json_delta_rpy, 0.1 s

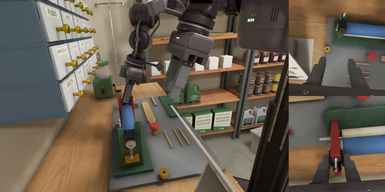R 592 -55 146, 34 0 -94, 0 100 0, 24. L 491 167 246, 34 -4 -94, 0 -100 4, 40. Base. Camera 596 495 371, -12 -92 -38, -99 16 -7

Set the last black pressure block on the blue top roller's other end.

{"right": {"position": {"x": 0.0, "y": 0.1, "z": -0.6}, "grip": 0.00}}
